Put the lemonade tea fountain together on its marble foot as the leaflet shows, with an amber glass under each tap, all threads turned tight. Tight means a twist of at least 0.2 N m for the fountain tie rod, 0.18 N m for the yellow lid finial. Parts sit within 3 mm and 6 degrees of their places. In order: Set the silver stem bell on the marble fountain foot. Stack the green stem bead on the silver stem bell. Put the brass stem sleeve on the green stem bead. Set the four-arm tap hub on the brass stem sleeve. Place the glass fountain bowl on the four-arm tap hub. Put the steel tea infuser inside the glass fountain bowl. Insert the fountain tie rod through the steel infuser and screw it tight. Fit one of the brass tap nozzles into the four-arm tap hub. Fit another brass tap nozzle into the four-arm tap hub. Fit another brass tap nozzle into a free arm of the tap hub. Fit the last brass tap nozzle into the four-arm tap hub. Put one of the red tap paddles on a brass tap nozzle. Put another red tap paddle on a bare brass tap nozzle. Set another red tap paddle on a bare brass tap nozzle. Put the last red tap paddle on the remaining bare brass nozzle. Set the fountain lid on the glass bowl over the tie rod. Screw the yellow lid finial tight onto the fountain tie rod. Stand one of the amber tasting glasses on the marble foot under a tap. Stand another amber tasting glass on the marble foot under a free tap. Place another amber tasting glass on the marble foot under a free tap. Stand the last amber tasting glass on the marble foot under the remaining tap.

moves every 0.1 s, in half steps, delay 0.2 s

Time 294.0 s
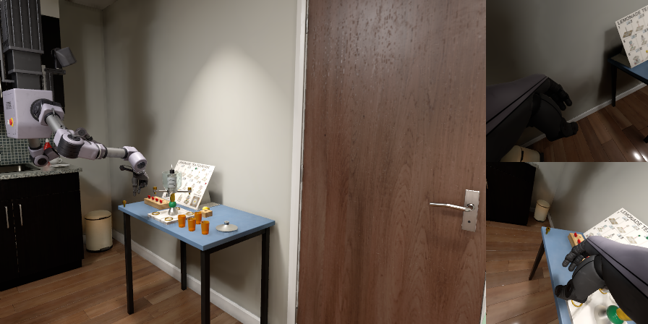C508 R354600673486599500488499599038t515520625i523573625m505573625r489540566l473538560e310531595 L238568820518597485429502429033t515477624i523429625m505429625r489460566l473462559e163564761

R447534588498492506500
R453534592498494506500
R455534594498494504500
R455534596498494504500
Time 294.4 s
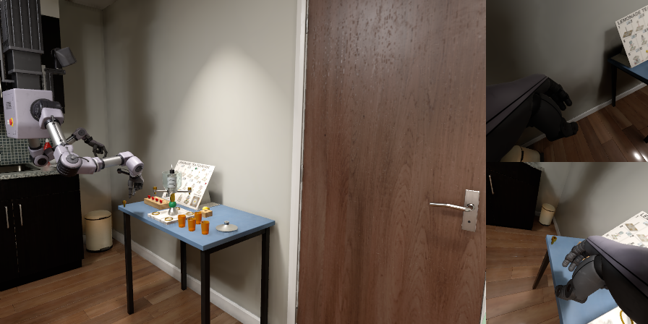C508 R341608690482598498483499598038t515520625i523573625m505573625r489540566l473538560e299554612 L238568820518597485429503429033t515477624i523429625m505429625r489460566l473462559e163564761

R457534594498494504500
R459534594498492504500
R459532594498492506500
R459530590498494504500
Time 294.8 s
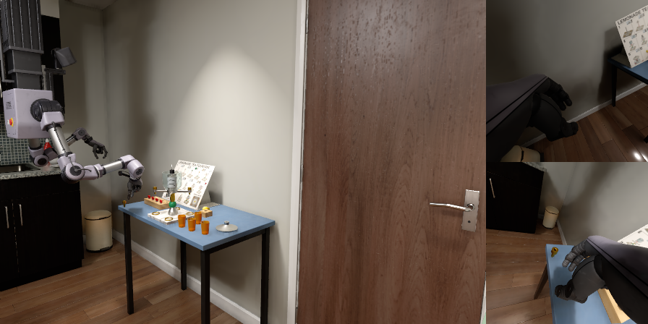C508 R332615710479598496479500598038t515520625i523573625m505573625r489540566l473538560e288567637 L238568820518597485429503429033t515477624i523429625m505429625r489460566l473462559e163564761

R469524570500496502500
R478518546500498502500
R492508520
hold
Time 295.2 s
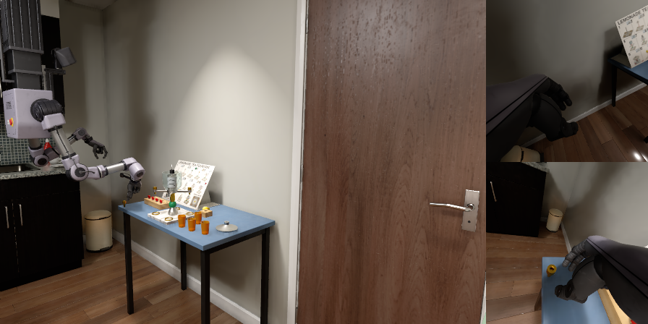C508 R323621728476597493474500597038t515520625i523573625m505573625r489540566l473538560e282569658 L238568821518597485429503429033t515477624i523429625m505429625r489460566l473462559e163564761

hold
hold
hold
hold
hold
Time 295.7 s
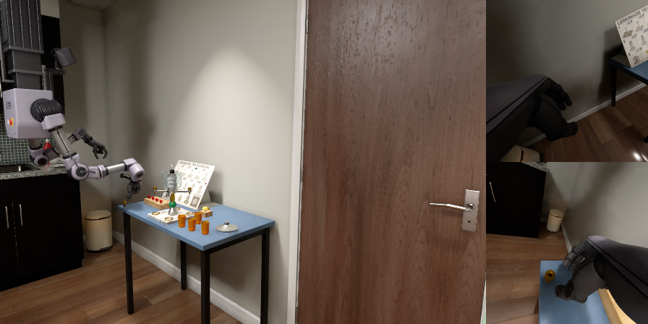C508 R322622731475597493474500597038t515520625i523573625m505573625r489540566l473538560e281569661 L238568820518597485429503429033t515477624i523429625m505429625r489460566l473462559e162564761

R496486498
R490472496
R484480494
R480500492
R476524490
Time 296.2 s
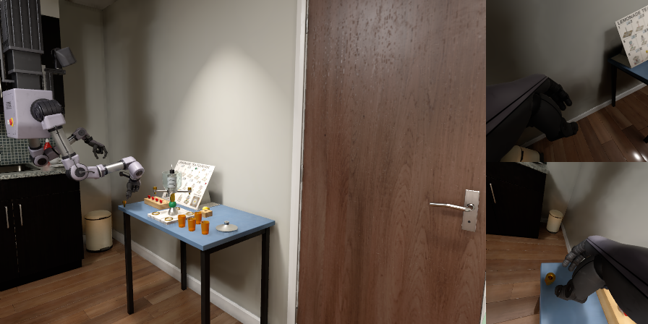C508 R321618730475597493474500597038t515520625i523573625m505573625r489540566l473538560e280570660 L238568820518597485429503429033t515477624i523429625m505429625r489460566l473462559e162564761

R476538490500498500500
R482542492
R494536498
R500522500
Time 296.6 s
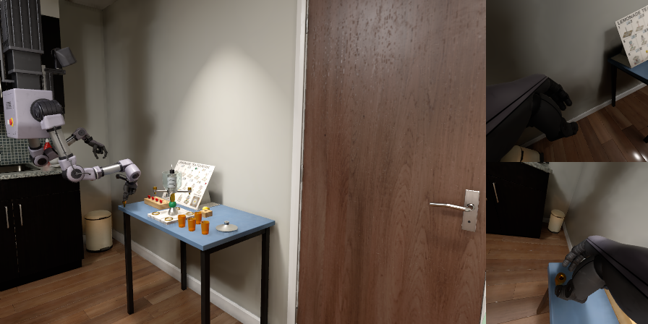C508 R316624728475597493473500596038t515520625i523573625m505573625r489540566l473538560e276571658 L238568820518597485429502429033t515477624i523429625m505429625r489460566l473462559e162564761

hold
hold
hold
Rt500506500i500497500m500496500
Rt500507500i500495500m500495500
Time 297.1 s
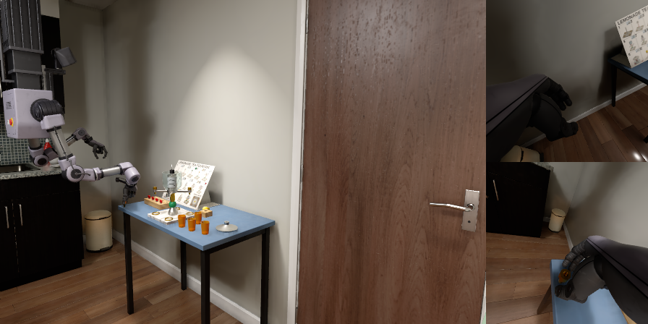C508 R316628728475597493473500596038t515520625i523573625m505573625r489540566l473538560e276571659 L238568820518597485429503429033t515477624i523429625m505429625r489460566l473462559e162564761

Rt500507499m500495500
Rt500506499i500495500m500495500
Rt500505500i500495500m500495500
Ri500495500m500495500
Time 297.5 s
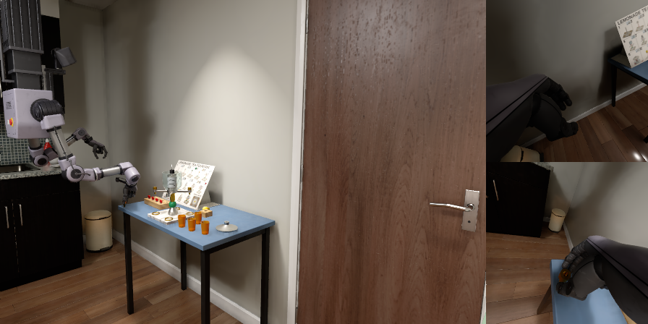C508 R316628728475597493473500596027t515527625i522569625m505568625r489540566l473538560e276571659 L238568820518597485429503429033t515477624i523429625m505429625r489460566l473462559e162564761

Rt500503500i500495500m500495500
Rt500505500i500495500m500495500
Rt500501500i500495500m500494500
Rt500504499i500499500m500498499
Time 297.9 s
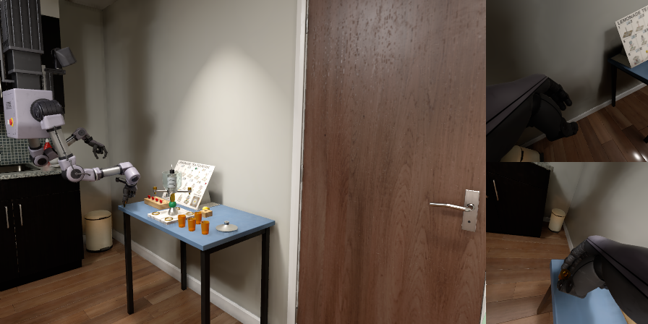C508 R316628728475597493473500596018t515531625i522564625m505563626r489540566l473538560e276571659 L238568820518597485429503429033t515477624i523429625m505429625r489460566l473462559e162564761

Rt501510497i500497499m500497498r500500498l500500498
Rt501517495i500495498m500496497r500500497
R500488498i500494497m500494497l500500497
R502468498500502500500i499492497m500492497r500500497
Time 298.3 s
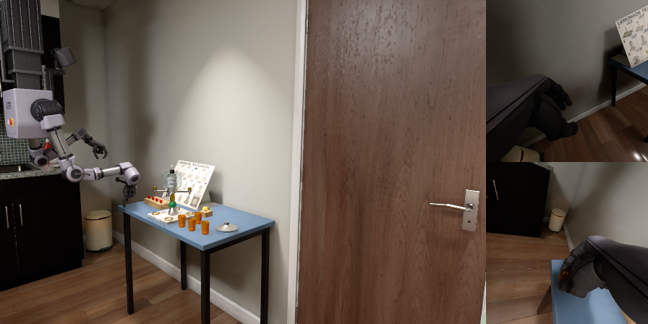C508 R316628728475597493473500596015t515532625i522563626m505561626r489540565l473538559e276571659 L238568820518597485429503429033t515477624i523429625m505429625r489460566l473462559e162564761

R514448494500506500500r500500497l500500498
R532434486500510500500l500500498
R550424478500516500500r500500497l500500498
R562418474500520500500
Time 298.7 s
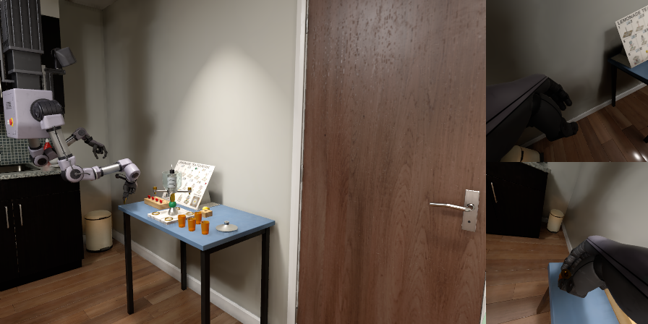C508 R318620727475597494476500597014t515533624i522562625m505561625r489540561l473538556e276571657 L238568820518597485429502429033t515477624i523429625m505429625r489460566l473462559e162564761

R566414470500522500500t502514495r500501497l500501498
R568414470502522500500
R566418470502522500500
R566416470500522500500r500501498l500501498
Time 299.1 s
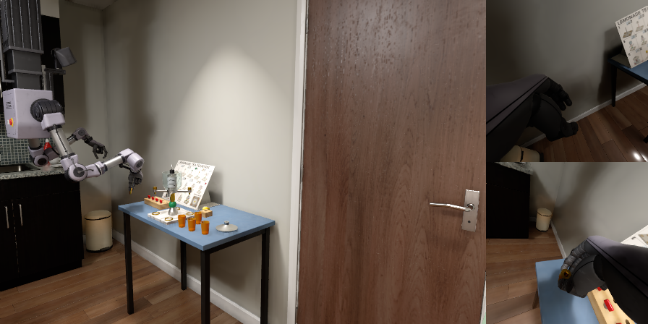C508 R330603721475597497490500600014t515533624i522562625m505561625r488541558l473538554e286569648 L238568820518597485429503429033t515477624i523429625m505429625r489460566l473462559e162564761

R568414470500522500500
R568414470500522498500
R568416468500522498500
R566416468502524500500
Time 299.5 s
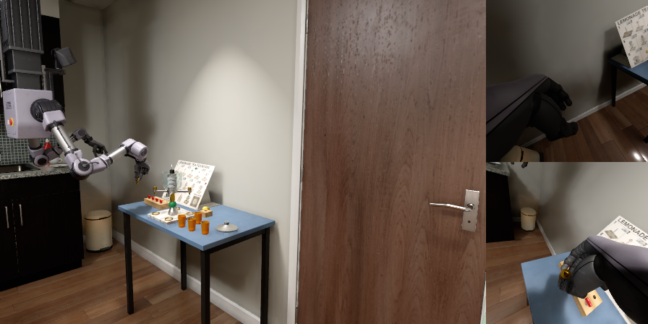C508 R344585715476597502506500600014t515533624i522562625m505561625r488542556l472539552e300562636 L238568820518597485429503429033t515477624i523429625m505429625r489460566l473462559e162564761

R568418468502524500500
R570420463500524498500
R572430455500524498500
R576438443500526500500
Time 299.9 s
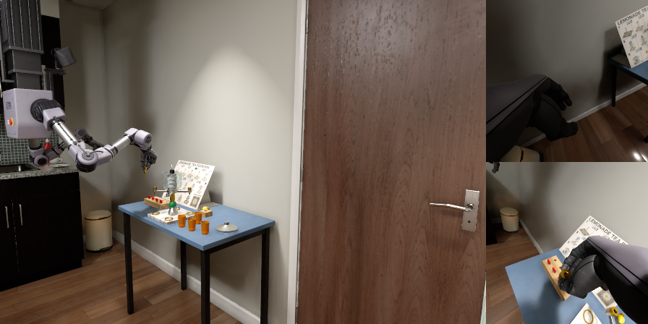C508 R358568708477597506523499597014t515533624i522562625m505561625r488542556l472539551e313549625 L238568820518597485429503429033t515477624i523429625m505429625r489460566l473462559e162564761

R575456431500526500500
R573472423502524498500
R573488417502524498500
R571500411500524498500t503514496r500501500l500501499
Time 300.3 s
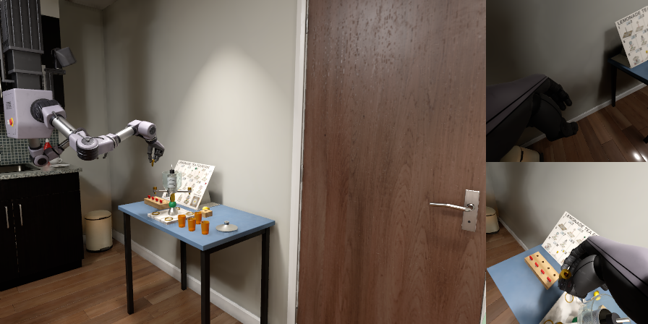C508 R374556696479597510540499592014t515533624i522562625m505561625r488542556l472539551e322533612 L238568820518597485429503429033t515477624i523429625m505429625r489460566l473462559e162564761

R565510414500522498500
R563512414500522498500
R557514422500520498500
R550516434500518498500
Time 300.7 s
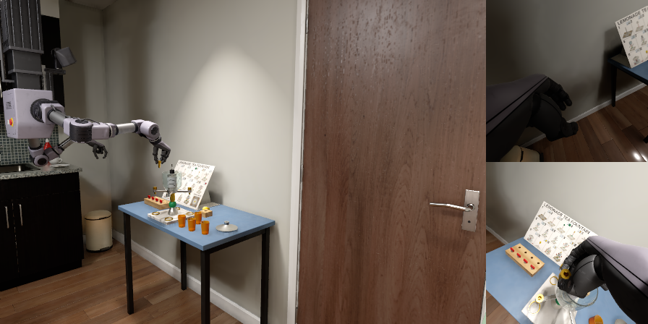C508 R388557678482597514555498584014t516533624i522562625m505561625r488543556l472540551e323512598 L238568820518597485429503429033t515477624i523429625m505429625r489460566l473462559e162564761

R542524442500516500500
R538532448498514500500
R534544452498512498500
R530556460500510498500
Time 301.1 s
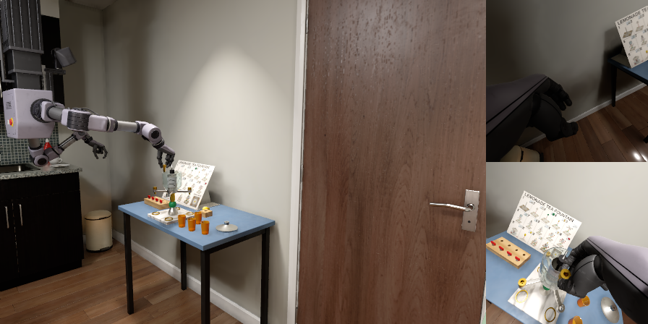C508 R399561664485597516565497576014t516533624i522562625m505561625r488543556l472540550e324500594 L238568820518597485429503429033t515477624i523429625m505429625r489460566l473462559e162564761

R524568468500508500500
R516574482
R508568490498502498500
R502558496
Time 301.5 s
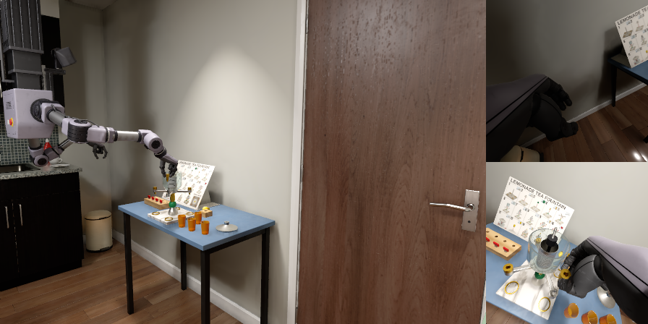C508 R404573656486597517570497571014t516533624i522562625m505561625r488543556l472540550e322512596 L238568820518597485429503429033t515477624i523429625m505429625r489460566l473462559e162564761

R500540498
R500518500500500500500
R502504500
hold
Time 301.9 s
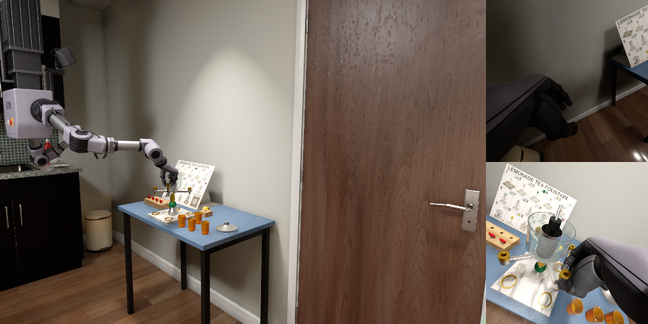C508 R405584656487598517570497571014t516533624i522562625m505561625r488543556l472540550e320523601 L238568820518597485429503429033t515477624i523429625m505429625r489460566l473462559e162564761

hold
Rt500514496
hold
hold
R500502500
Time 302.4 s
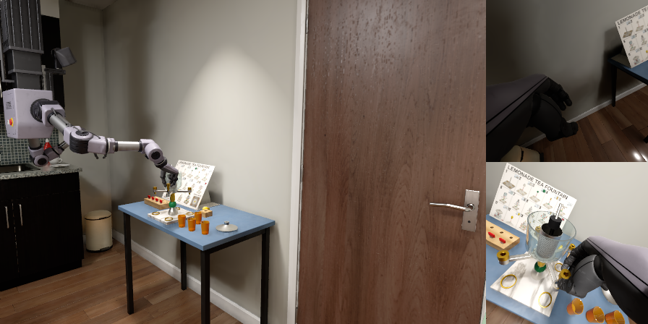C508 R405584656487598517570497571014t516533624i522562625m505561625r488543556l472540550e320524601 L238568820518597485429503429033t515477624i523429625m505429625r489460566l473462559e162564761

R500506500
R498510500
R498512500500500498500
R500512500
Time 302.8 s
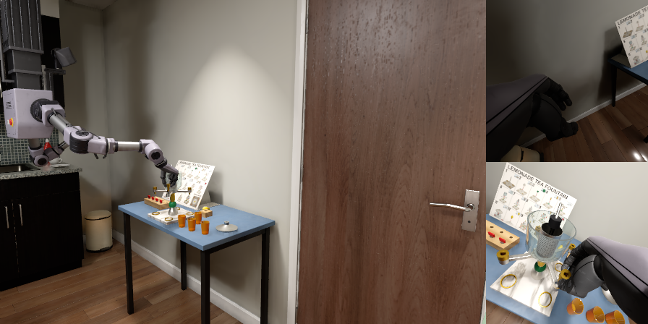C508 R405584656487598517570497571014t515532624i522562625m505561625r488543556l472540550e320525602 L238568820518597485429503429033t515477624i523429625m505429625r489460566l473462559e162564761

R500512500
R500510500t503515495
R500512500
R500512500
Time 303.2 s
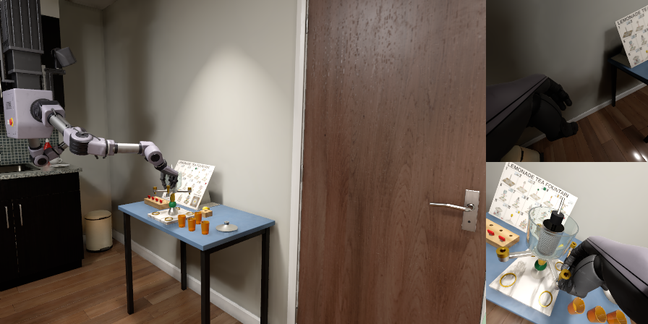C508 R405587656487598517570497571014t515532624i522562625m505561625r488543556l472540550e320527602 L238568820518597485429503429033t515477624i523429625m505429625r489460566l473462559e162564761

R500512500
R502512500
R500512500
R500510502
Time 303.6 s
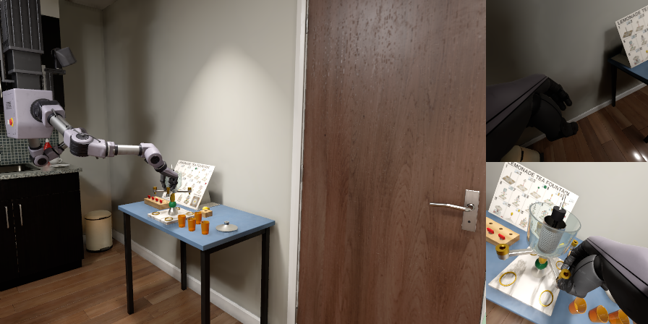C508 R405589656488598517570497571014t516533624i522562625m505561625r488543556l472540550e319528603 L238568820518597485429503429033t515477624i523429625m505429625r489460566l473462559e162564761

R500512500
R500512500
R500512500
R500510500t501514496
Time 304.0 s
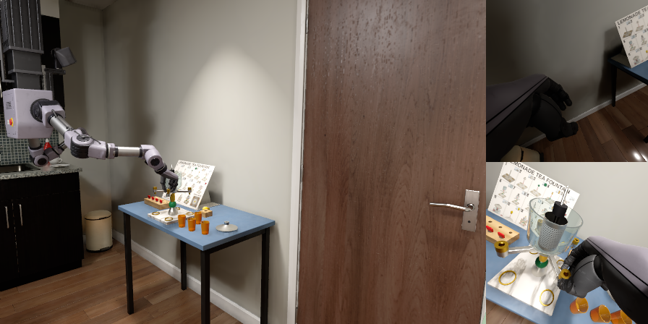C508 R405592656487598517570497571014t516533624i522562625m505561625r488543556l472540550e319530605 L238568820518597485429503429033t515477624i523429625m505429625r489460566l473462559e162564761

R500508500
hold
hold
hold
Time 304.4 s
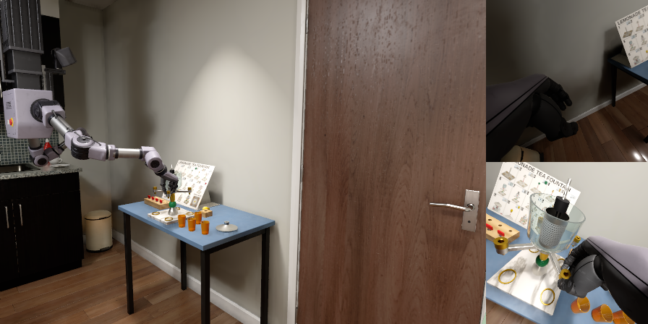C508 R405594656488598517570497571014t516533624i522562625m505561625r488543556l472540550e319531606 L238568820518597485429503429033t515477624i523429625m505429625r489460566l473462559e162564761

Rt501512496i500493498m500494497
R500502500500502500500t500505499i500497500m500497499
Rt500499500i500501500m500501500
R498502500500500500500
Rt500499500m500501500
Ri500501500m500501500
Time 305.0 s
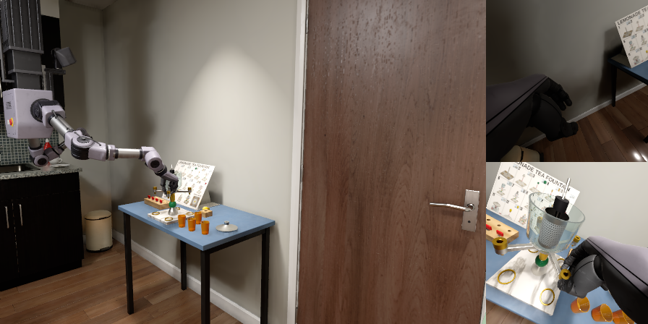C508 R405594656488598517571497571016t516531625i522563625m505562625r488543556l472540550e319531606 L238568820518597485429503429033t515477624i523429625m505429625r489460566l473462559e162564761

R500500500t500498500i500502500m500502500
R502498498t500494500i501507500m500507500r500499502l500499502
R510484492t500492500i501508500m500510500r500499505l500499504
R518466484i501506500m500507500r500497507l500499504
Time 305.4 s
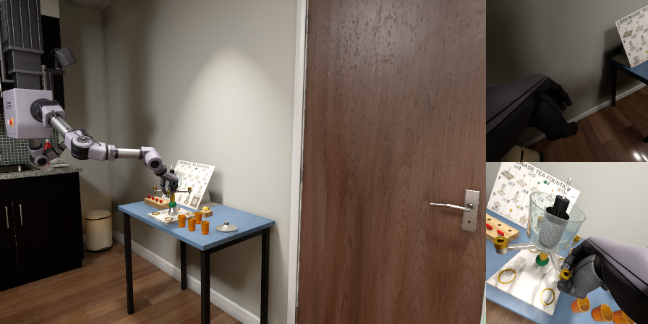C508 R405594656488598517570497571019t516530625i522565625m505563625r488543556l472540550e319531606 L238568820518597485429503429033t515477624i523429625m505429625r489460566l473462559e162564761

R524444480i500501500m500503500r500498507l500499505
R526428484r500499505l500499504
R518412498i500499500l500499504
R508398516500500502500l500499503
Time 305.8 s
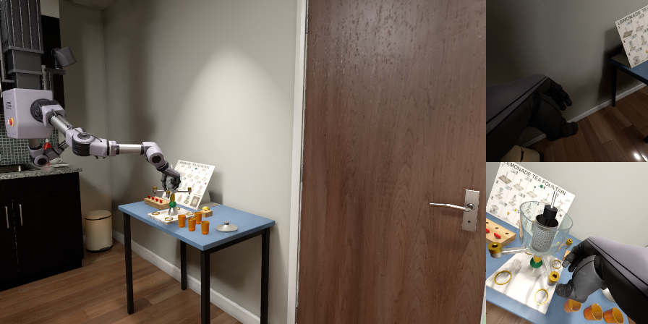C508 R408586652488598517571497571034t515523625i523571625m505571625r489540564l473539556e321527605 L238568820518597485429503429033t515477624i523429625m505429625r489460566l473462559e162564761

R494396536r500500501
R482406556502500502500
R473420574
R467438584
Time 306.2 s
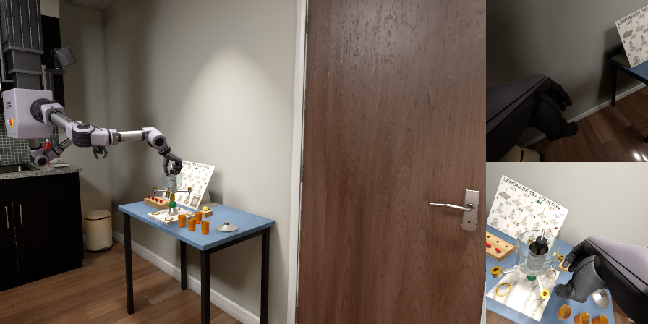C508 R409565657487598517571497571034t515522625i523571625m505571625r489540566l473537559e324517601 L238568820518597485429503429033t515477624i523429625m505429625r489460566l473462559e162564761

R467462586500500502500
R467480584
R465490588502500502500
R465498592
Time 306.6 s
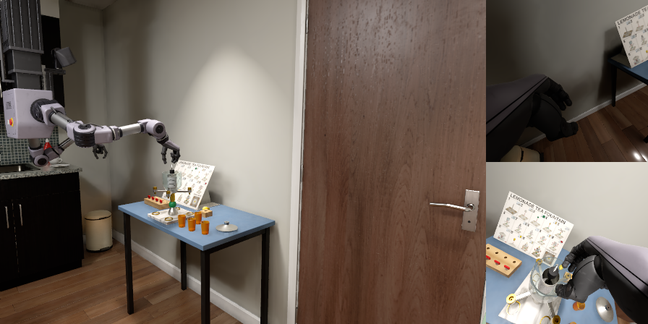C508 R403554674486598517571498571034t515522625i523571625m505571625r489540566l473537559e325517603 L238568820518597485429502429033t515477624i523429625m505429625r489460566l473462559e163564761

R463508598
R459516604500500502500
R459534602
R465554592500500502500
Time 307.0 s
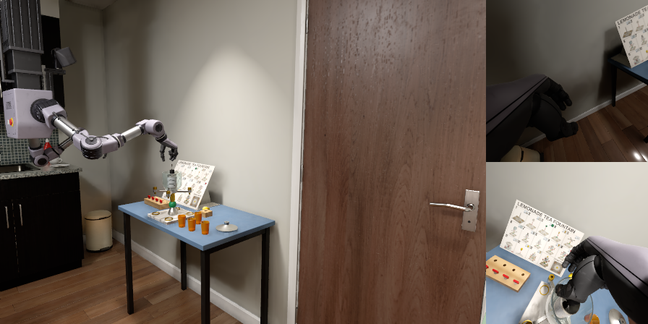C508 R395554694486597518571498571034t515522625i523571625m505571625r489540566l473537559e325532617 L238568820518597485429503429033t515477624i523429625m505429625r489460566l473462559e163564761

R469578578
R474594564500500502500
R480604546
R486608536502500502500
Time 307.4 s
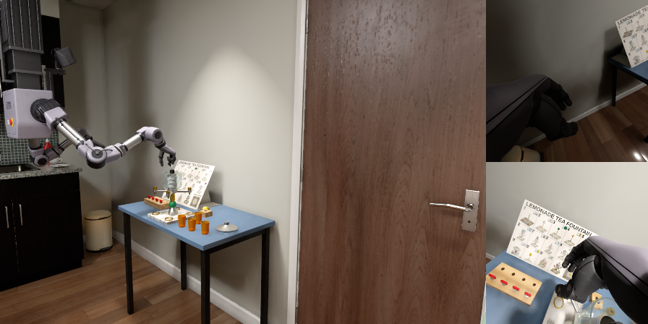C508 R387569713484597518571499571034t515522625i523571625m505571625r489540566l473537559e316550642 L238568820518597485429503429033t515477624i523429625m505429625r489460566l473462559e163564761

R488612530
R488610528
R488610528500500500500
R488604526
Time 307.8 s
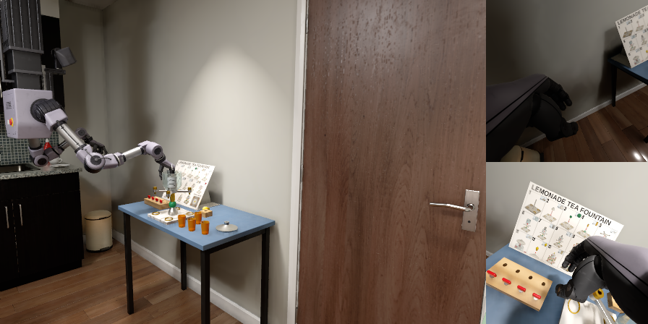C508 R385589720482597518571500571034t515522625i523571625m505571625r489540566l473537559e311555648 L238568820518597485429503429033t515477624i523429625m505429625r489460566l473462559e163564761

R492584522500500500500
R494556516
R500526508
R500510502
